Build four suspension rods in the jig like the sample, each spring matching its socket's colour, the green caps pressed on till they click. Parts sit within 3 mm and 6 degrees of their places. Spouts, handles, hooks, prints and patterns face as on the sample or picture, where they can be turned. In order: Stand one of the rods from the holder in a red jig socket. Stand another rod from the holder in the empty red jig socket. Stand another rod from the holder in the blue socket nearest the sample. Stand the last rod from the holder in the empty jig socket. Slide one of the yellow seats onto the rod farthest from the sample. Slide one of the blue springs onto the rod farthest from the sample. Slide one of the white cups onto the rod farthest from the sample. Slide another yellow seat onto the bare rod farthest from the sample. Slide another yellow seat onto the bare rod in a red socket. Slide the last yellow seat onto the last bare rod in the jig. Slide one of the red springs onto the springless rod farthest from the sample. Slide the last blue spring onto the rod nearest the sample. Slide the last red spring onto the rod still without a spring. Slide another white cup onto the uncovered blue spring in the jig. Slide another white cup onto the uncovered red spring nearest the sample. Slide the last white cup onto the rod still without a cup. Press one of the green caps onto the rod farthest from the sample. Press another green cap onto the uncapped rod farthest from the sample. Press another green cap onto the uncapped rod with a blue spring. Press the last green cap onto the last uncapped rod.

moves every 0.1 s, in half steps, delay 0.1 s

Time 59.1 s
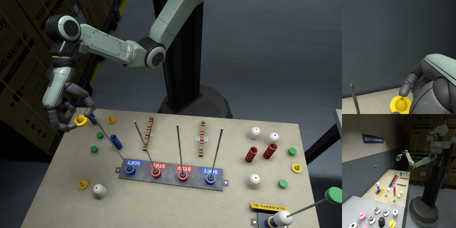C556 R427624332537587467435499424018t523530629i523580631m508554576r487551568e467637415

R532434495502490498500
R521458495500494500500t502519491
R510482498t502517492i503483492r500501499
R504494499500498498500t501513495i502487495m500501499
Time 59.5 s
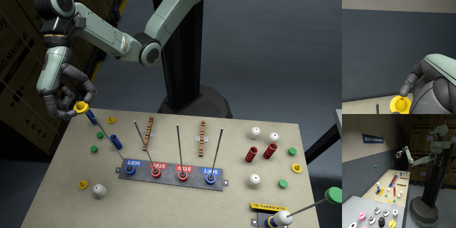C556 R433611331539587470440499420018t523531629i523581631m508554576r486551568e465631411

Rt500509496i501491496
hold
R507500495
R524500482
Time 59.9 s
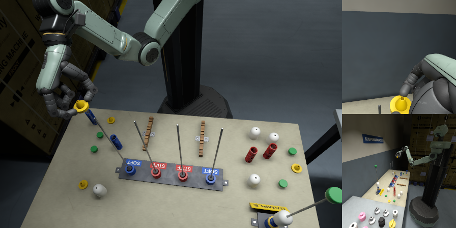C556 R434611331540587470440500420018t523531629i523581631m508555575r486552567e465631411

R536502472502500502500
R536508472
R529516479502500502500
R513522492
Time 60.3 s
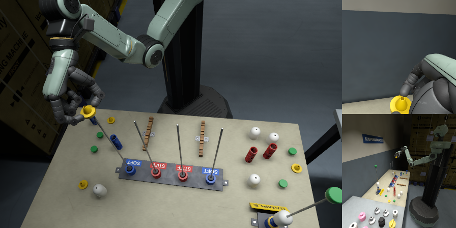C556 R440612326540587471440501420018t523531629i523581631m508555575r486552567e469631408

R504526499
R500530502
R500540500
R500562500
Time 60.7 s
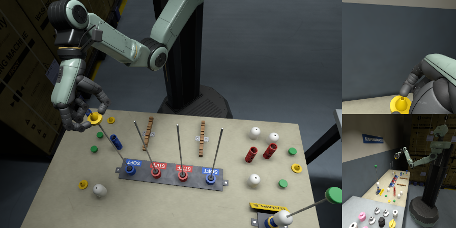C556 R442617325539587472440501420018t523531629i523581631m508555575r486552567e472635409

R500584500
R500598500
R500602500
R500604502
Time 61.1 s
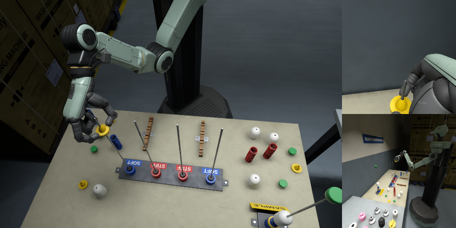C556 R442638325539587472440501420018t523531629i523581631m508555575r486552567e479648416

R500604502t500510496i502489496r500499501
R500604500i502490496
R500602500t500512496i502488495
R502604502t500514495i502486494
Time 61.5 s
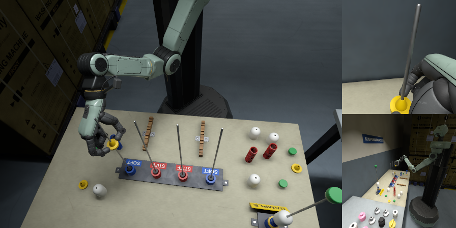C556 R442658325539587472440501420018t523531629i523581631m508555575r487552567e484655422

R502604500t500516494i502484493
R500602500t501518493i503482492
R500602500t502520491i504480490
R500604502
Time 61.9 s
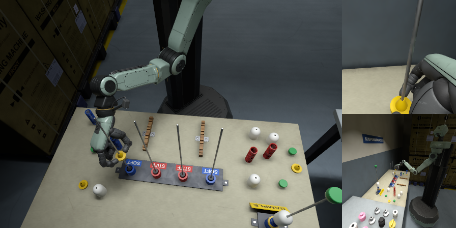C556 R442685325540587472440501420018t522531629i523581631m508555575r487551568e490663429

R500598502t501520491
R500582500
R500560500
R500542500
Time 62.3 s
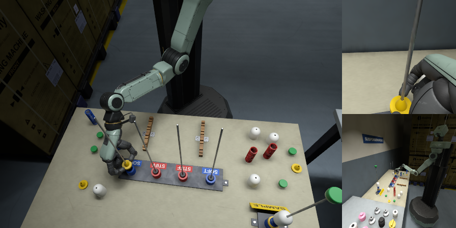C556 R442705325540587472440501420018t523531629i524581631m508555575r487551568e493665431

R500526500t501519492i503481491
Rt501514494i502485493r500501499
Rt500510496i501490496m500500499r500501498
Rt500509496i501491496r500501499
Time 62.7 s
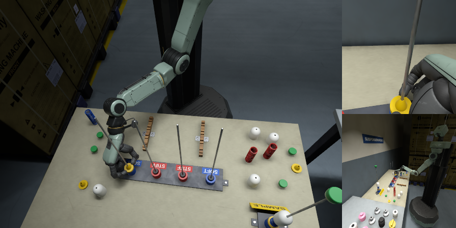C556 R442710325539587471440501420018t523531629i523581631m508555575r486552567e493665431

R500500500m501500500
Rt500505498i501494498m500500501
R500500500500502500500t500501500i500499500
R500500500500504500500t500499500i500501500m499500500
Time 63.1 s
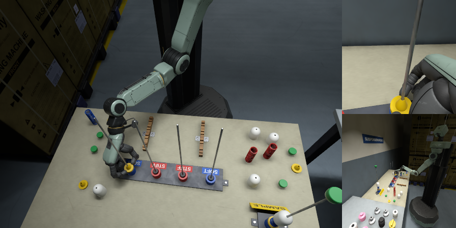C556 R442710325539587471440501420018t523531629i523581631m508555575r486553566e493665431

R500500502500504500500
R493500507500504500500t500499500i500501500
R475500518t500498500i500501500
R458496529500502500500t500495500i500504500
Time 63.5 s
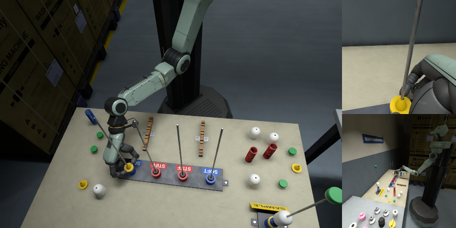C556 R440710326538587470438501422020t523529629i523583631m507555575r486553566e493665432

R454482527500508500500t499495500i499506500m501499506r500498505
R451464524500518500500t499497499i499504499m501497509r500498506
R445448527498528498500m500499510r500496508
R441438536498534498500t500501500m500500507r500498508
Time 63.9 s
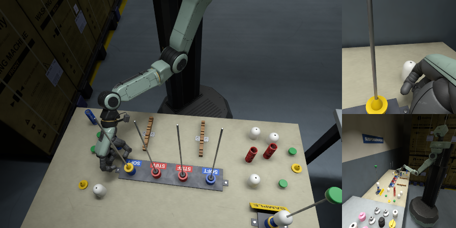C556 R429704332535587466430501429027t522524629i522588631m508552582r487550572e490665435

R444438545498536498500m500500505
R450446554496538499500m500500503r500500504
R458456569495538497500m500500502
R464464583493536497500
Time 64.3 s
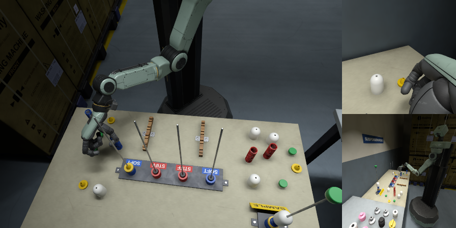C556 R417691343525585455413500451026t522525629i522588630m508552589r487548579e492668440

R468474594493536497500
R474484603491536497500
R478492607490534498500
R480502606490534498500
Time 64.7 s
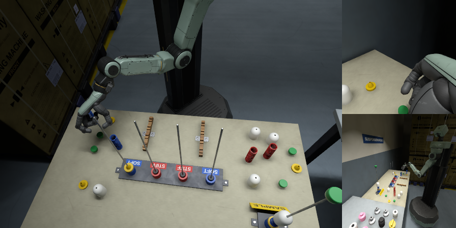C556 R409685364513582444403500478026t522525629i522588630m508553589r487548580e499674452

R480510602490536498500
R480518594490536500500
R480526582488536500500
R479532572488536502500
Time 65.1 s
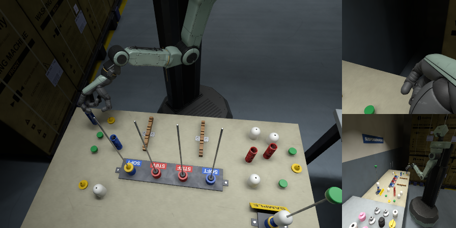C556 R404687386497576435400500505026t522525629i522588630m508553589r487548580e510678461

R475538561490536504500
R475542546490536504500
R473546535490536504500
R473544520492530503500
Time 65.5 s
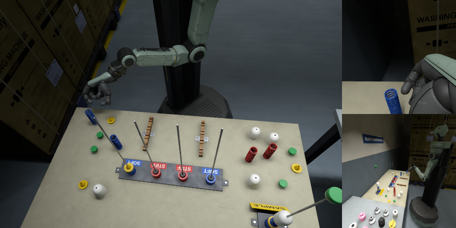C556 R397695398477570432405500532026t522525629i522588630m508553589r487548580e517679464

R476538502494522503500
R482528491498514502500
hold
R499502496
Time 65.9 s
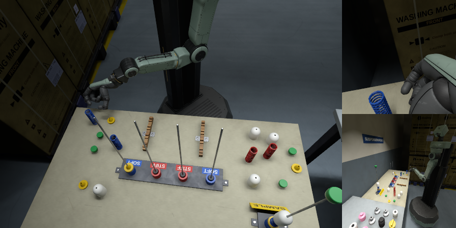C556 R392703399466567434411500545026t522525629i522588630m508553589r487548580e516679463

R500500500
hold
R497504492t500503500i500497500
R488514474t500502500i500499500
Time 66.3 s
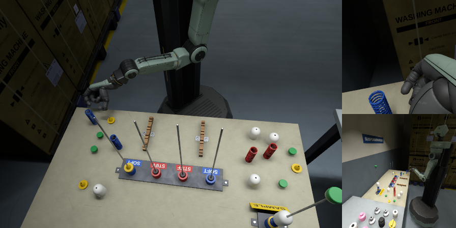C556 R392703398466567434411500545026t522525629i522588630m508553589r487548580e516679463

R479522459t501506498i501494498m500500498r500500498
R477522459498500500500t500501499i500498500m500500501r500500501
R485518468t500502499i500497499m500499500r500500499
R494508485t500497501i500501501m500500501r500500501
